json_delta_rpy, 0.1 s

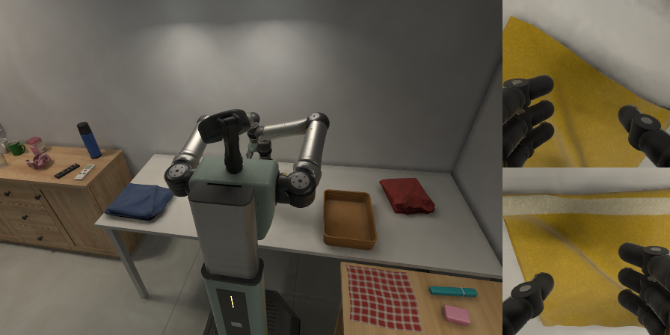R 514 -31 104, 11 -1 -99, -6 100 -2, 54, tips 0 -37 145, 23 35 146, 0 35 147, -23 35 147. L 676 50 108, 8 -6 -99, 42 -90 9, 54, tips 0 37 145, 23 -35 147, 0 -35 147, -23 -35 146. Base. Camera -757 -271 1108, 79 20 -58, 20 -98 -7

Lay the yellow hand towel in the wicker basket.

{"right": {"position": {"x": -3.8, "y": 6.4, "z": -3.9}, "rotation": {"roll": 0.1, "pitch": 0.2, "yaw": 0.0}}, "left": {"position": {"x": -3.1, "y": -5.3, "z": -4.1}, "rotation": {"roll": 0.5, "pitch": 0.5, "yaw": -2.9}, "grip": 0.44}}
